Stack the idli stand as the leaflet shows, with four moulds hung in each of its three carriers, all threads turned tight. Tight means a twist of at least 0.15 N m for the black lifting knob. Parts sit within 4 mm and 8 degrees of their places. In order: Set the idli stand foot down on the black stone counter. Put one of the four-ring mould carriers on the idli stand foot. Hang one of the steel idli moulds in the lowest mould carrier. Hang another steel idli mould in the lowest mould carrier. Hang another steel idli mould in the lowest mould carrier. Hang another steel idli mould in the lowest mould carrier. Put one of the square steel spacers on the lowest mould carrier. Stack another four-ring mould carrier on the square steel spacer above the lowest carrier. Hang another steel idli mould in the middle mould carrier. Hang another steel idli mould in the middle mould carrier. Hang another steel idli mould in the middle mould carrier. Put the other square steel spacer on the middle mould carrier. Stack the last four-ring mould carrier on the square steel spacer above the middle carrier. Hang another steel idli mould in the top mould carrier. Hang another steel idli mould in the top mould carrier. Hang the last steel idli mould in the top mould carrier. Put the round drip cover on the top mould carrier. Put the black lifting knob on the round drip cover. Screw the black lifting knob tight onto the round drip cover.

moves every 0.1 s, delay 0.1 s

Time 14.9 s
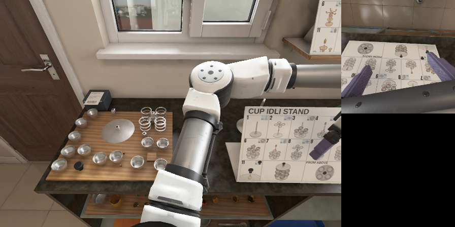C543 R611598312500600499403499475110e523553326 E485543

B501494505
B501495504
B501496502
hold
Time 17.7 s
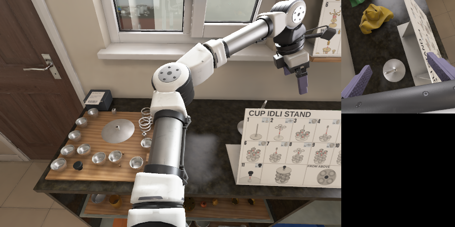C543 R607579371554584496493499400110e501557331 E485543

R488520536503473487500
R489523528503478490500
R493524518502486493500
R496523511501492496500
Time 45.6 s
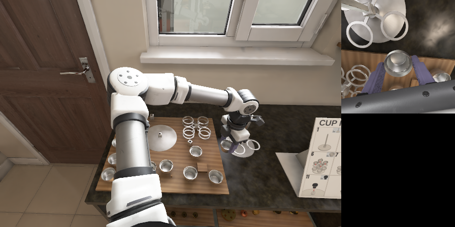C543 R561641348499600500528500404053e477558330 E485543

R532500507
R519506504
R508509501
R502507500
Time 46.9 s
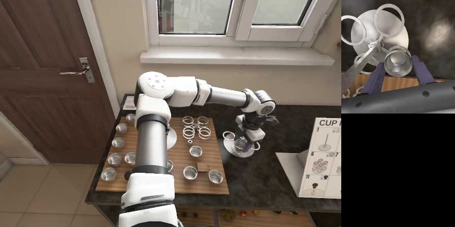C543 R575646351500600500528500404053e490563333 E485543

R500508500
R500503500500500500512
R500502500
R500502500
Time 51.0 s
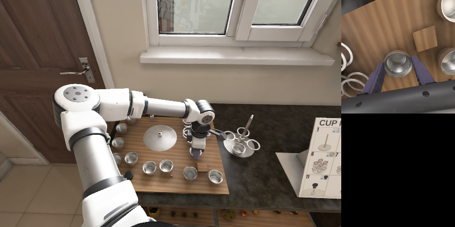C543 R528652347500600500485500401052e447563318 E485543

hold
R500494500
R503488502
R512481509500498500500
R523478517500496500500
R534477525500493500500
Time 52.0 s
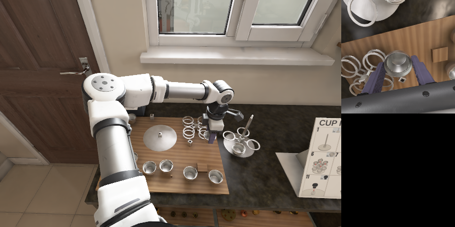C543 R545639360500600499497499400052e464560326 E485543

R545481534501491500500
R545482533501491500500
R545483531501491500500
R544484522501491500500
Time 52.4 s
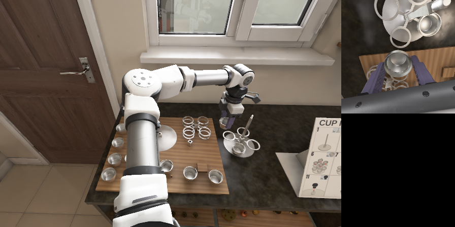C543 R563632374500600499510499401052e485560332 E485543

R542487512501491499500
R538495500501492499500
R532504491501493500500
R523516487500495500500
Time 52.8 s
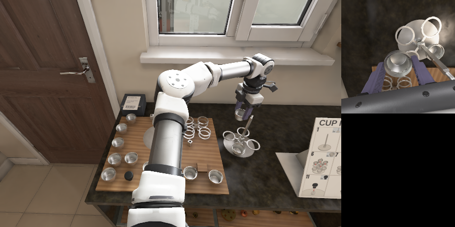C543 R581627379500600500523500403052e504562332 E485543

R515524487500496500500
R507529492
R503528497
R500522500
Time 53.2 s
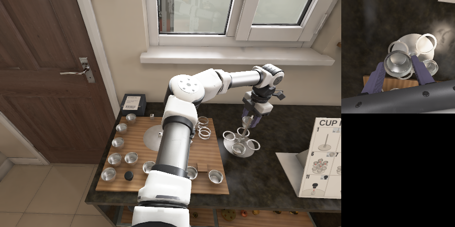C543 R588635375499600500528500404052e509565332 E485543

R500514500
R500506500
hold
hold
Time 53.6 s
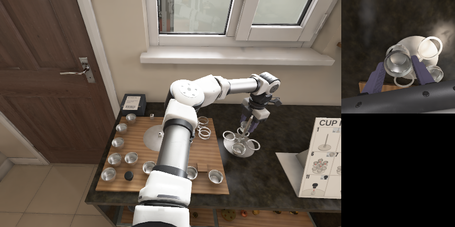C543 R588642374500600500528500404052e509569333 E485543

hold
R499503500
R499507500
R499512500
R499515501
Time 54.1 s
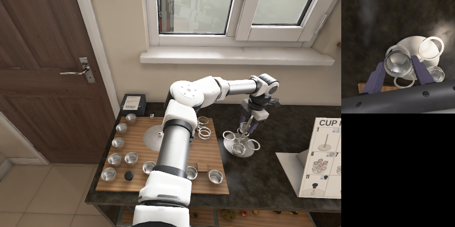C543 R588644374500600500528500404052e509570333 E485543

R499516501
R500513500
R500508500
R500504500500500500512
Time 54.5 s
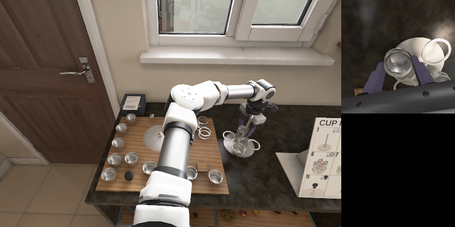C543 R587650374500600500528500404052e509573333 E485543

R500502500
R500502500
hold
hold
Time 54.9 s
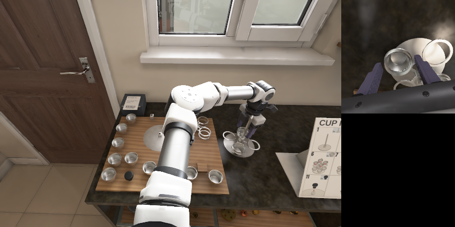C543 R587651375499600500528500404064e510573333 E485543

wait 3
R500492500
R500482499
R502468498
R504460495
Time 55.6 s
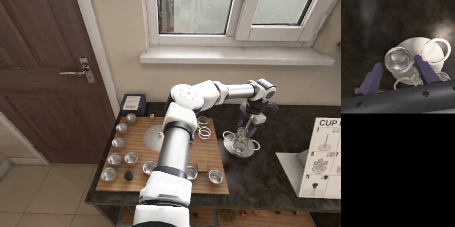C543 R587648374500600500528500404064e509572333 E485543

R508460489
R512466483
R515474477e505481495
R515481472
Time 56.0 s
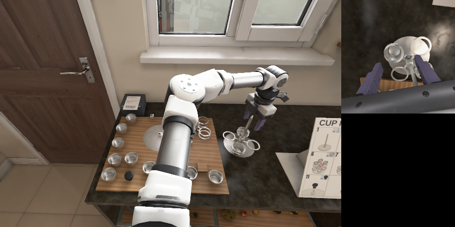C543 R590632371500600500528500404064e510564332 E485543

R511490467
R505498464
R494504463
R483506464
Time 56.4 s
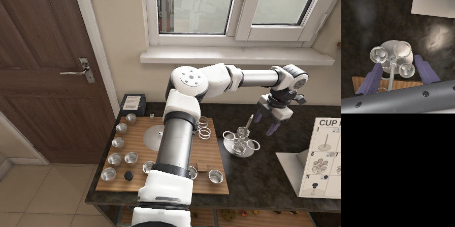C543 R595627358499600500528500404064e509558331 E485543

R471508466
R461510468
R455511470
R451511470
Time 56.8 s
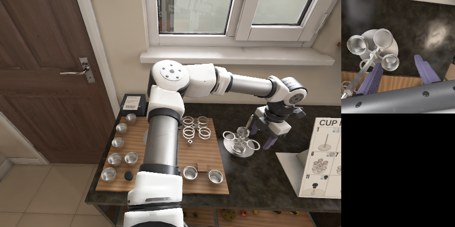C543 R584630344500600500528501404064e497554331 E485543

R449511470e450500494
R449511470e449507493
R450512470e450508491
R451512471
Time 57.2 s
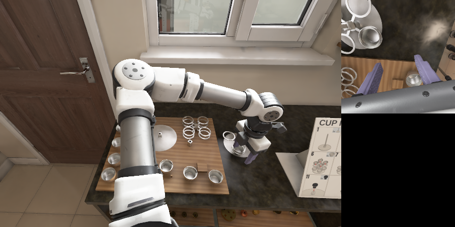C543 R564634331500600500528500404064e477553328 E485543

R455514473
R462517477
R476517486
R489515494
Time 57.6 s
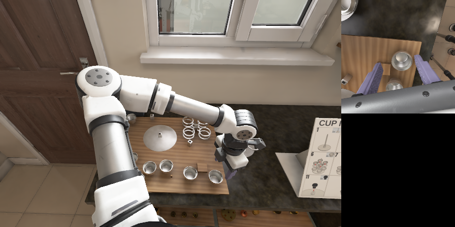C543 R546640321500600500528500404064e460555323 E485543

R497509498
hold
R500500500
hold
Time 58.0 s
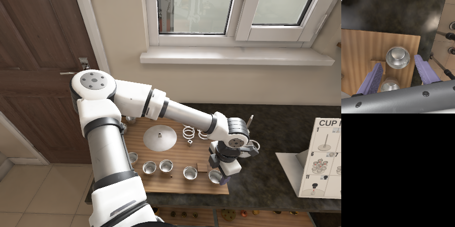C543 R543644319500600500528500404064e458556323 E485543

R500501501
R499505500
R499510500
R499515500
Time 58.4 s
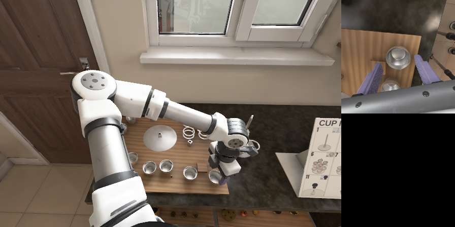C543 R543645319500600500528500404064e458556323 E485543

R500517501
R499513501
R500507500500500500480
R500503500
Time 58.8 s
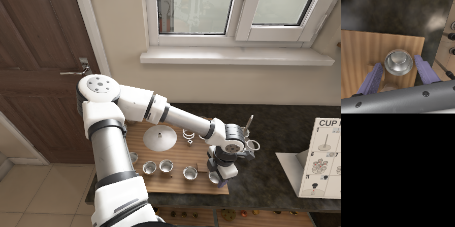C543 R543651319500600500528500404064e459560324 E485543

R500502500
hold
hold
hold
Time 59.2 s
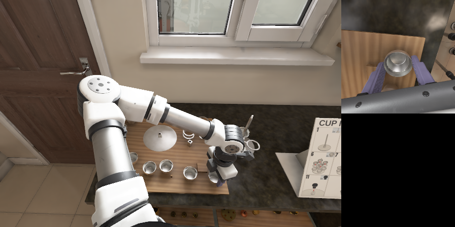C543 R543652319500600500528500404052e459560324 E485543

hold
R500496500
R501490501
R506483509
R512479519
R519479531
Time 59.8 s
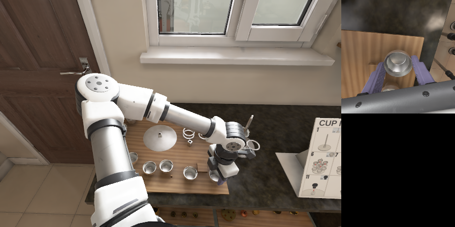C543 R544648320500600500528500404052e459558324 E485543

R524483540
R525486545
R526488546
R525490547
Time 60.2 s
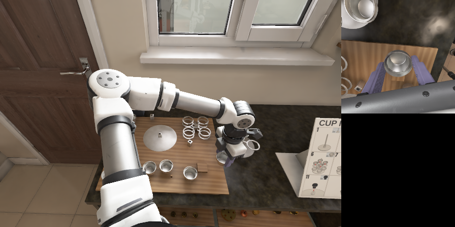C543 R552641335500600499528499404052e466558326 E485543

R525492547
R523494548
R522496547501500499500
R519502543
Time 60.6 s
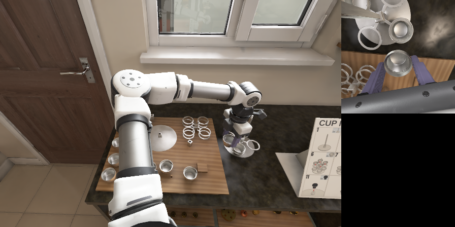C543 R562638354500600499528499404052e478560330 E485543

R516508535
R509513521
R504512510
R500508502
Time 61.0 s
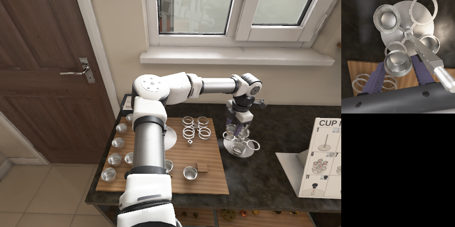C543 R569640368500600499528499404052e487565333 E485543

R500503500
hold
hold
R500503500
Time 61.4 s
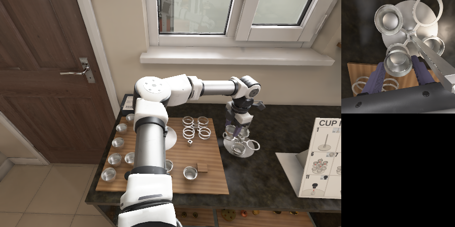C543 R569642369500600500528500404052e488566333 E485543

R500506500
R501512501
R501516501
R500516500
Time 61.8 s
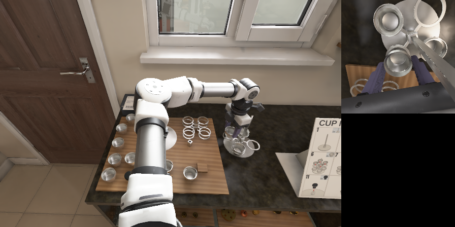C543 R569645369500600500528500404052e488568333 E485543

R500513500
R500508500
R500504500501500500512
R500502500
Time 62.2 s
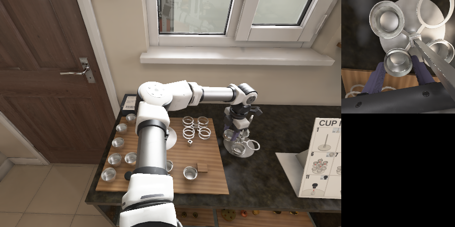C543 R569650369500600500528500404052e489571334 E485543

R500502500
hold
hold
hold
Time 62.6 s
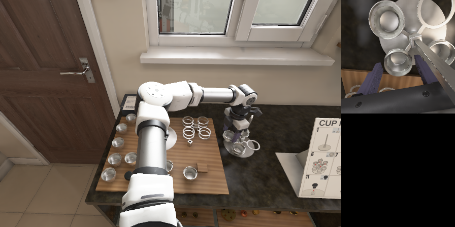C543 R569651369500600501528501404064e489571334 E485543

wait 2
R500494500
R498487501
R488482503
R477483503
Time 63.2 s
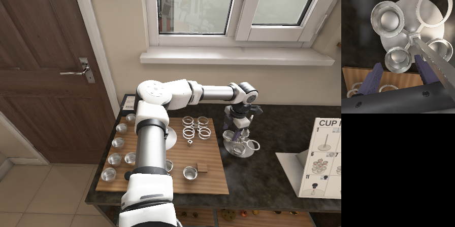C543 R569648369500600501528501404064e488570334 E485543

R464488500
R457494493
R455497482
R459498471499500501500
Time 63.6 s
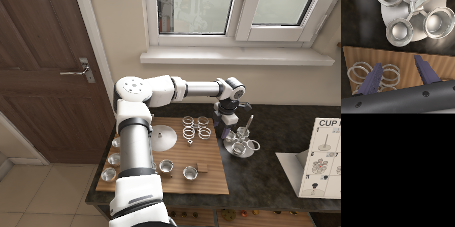C543 R554643368500600501528501404064e476565331 E485543

R463497461
R465496454
R466496450
R467495449
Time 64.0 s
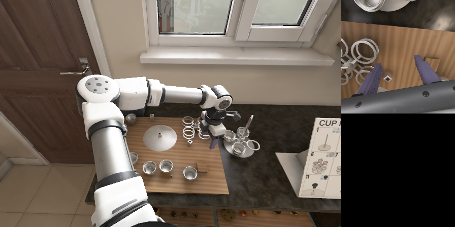C543 R539642352500600501528501404064e458560324 E485543

R467496449
R467496450
R470500455
R474505461
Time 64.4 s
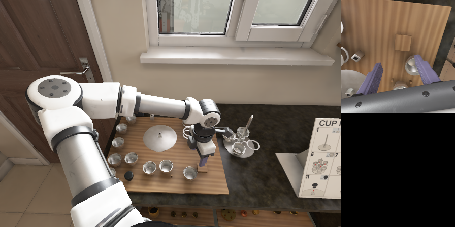C543 R525640332500600501528501404064e443554313 E485543

R484510475
R493511488
R498508497
R500504499499500500500
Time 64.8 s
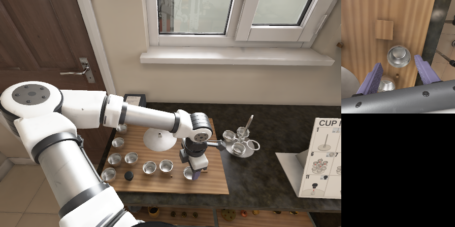C543 R519643323500600501528501404064e436553307 E485543

R500501500
hold
hold
hold
R500505500
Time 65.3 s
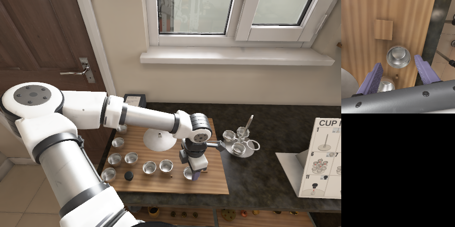C543 R519644323500600500528500404064e436554307 E485543

R500510500
R500516500
R500517500
R500513500
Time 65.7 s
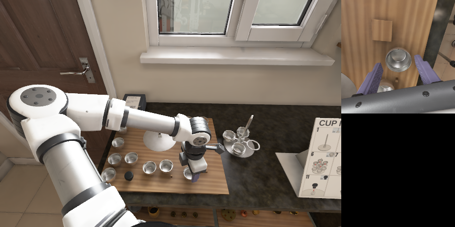C543 R519649323500600500528500404064e436556308 E485543

R500507500500500500480
R500503500
R500502500
hold
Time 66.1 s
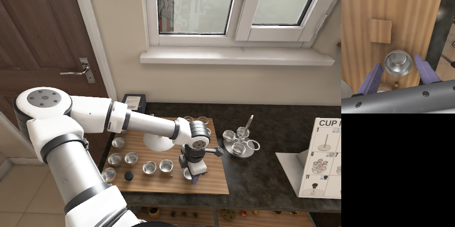C543 R519652323500600500528500404064e437558309 E485543

hold
hold
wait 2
R500495500
R503489501
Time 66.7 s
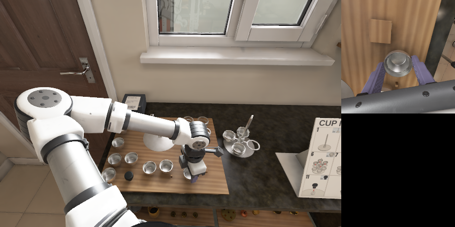C543 R519652323500600500528500404053e437559309 E485543

R513482503
R525478507
R539479511
R548482513
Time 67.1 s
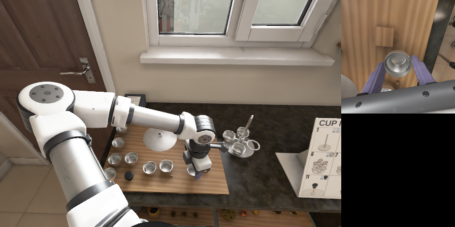C543 R524645324500600500528500404053e440556311 E485543

R553484514
R554483515
R554483515
R553483515
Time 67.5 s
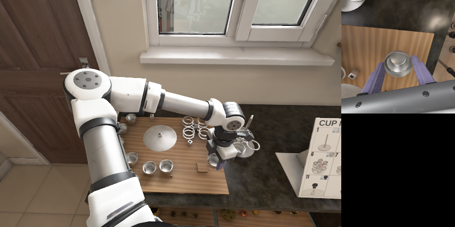C543 R545638330499600499528500404053e458555322 E485543

R553484515501500499500
R552484515
R551484517
R549486520
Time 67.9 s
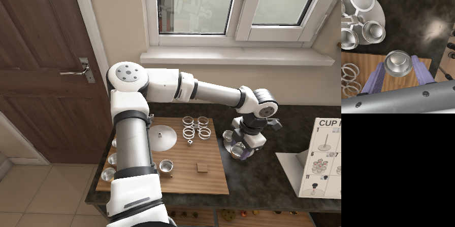C543 R566632336500600500528500404053e478554329 E485543

R545489525
R539493528
R531500529
R523509528
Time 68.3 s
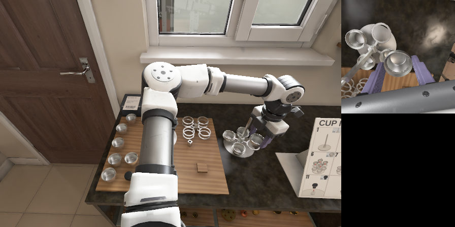C543 R585627345500600499528500404053e497556331 E485543

R516518524
R510524519
R505527512
R502526506
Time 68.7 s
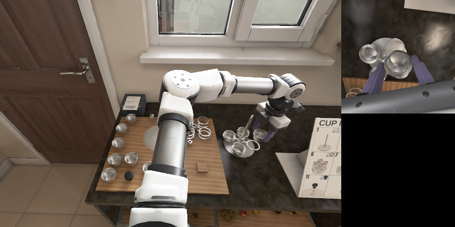C543 R592633355500600500528500404053e506562332 E485543

R500520502
R500513501
R500506500
hold
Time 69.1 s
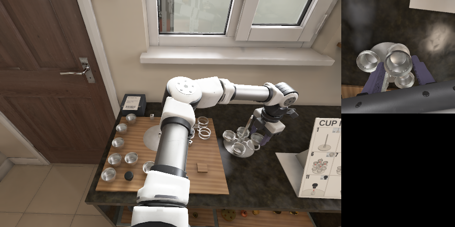C543 R593642356500600500528500404053e507567333 E485543

hold
hold
R499503500
R499507500
R499512500
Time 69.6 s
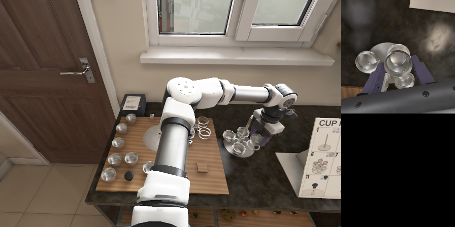C543 R593642356500600500528500404053e507567333 E485543

R500515500
R500516500
R500514500
R500508500
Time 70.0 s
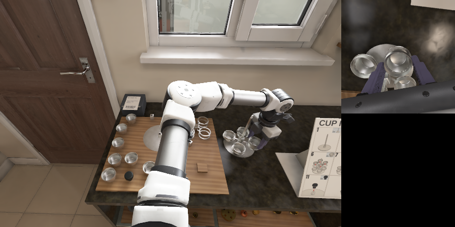C543 R593648356500600500528500404053e508570333 E485543

R500504500500500500512
R501502500
R500502500
hold
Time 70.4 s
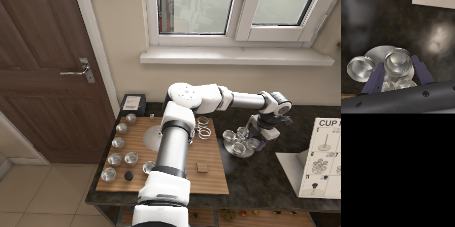C543 R593651356500600500528500404053e508571333 E485543

R500501500
hold
hold
hold
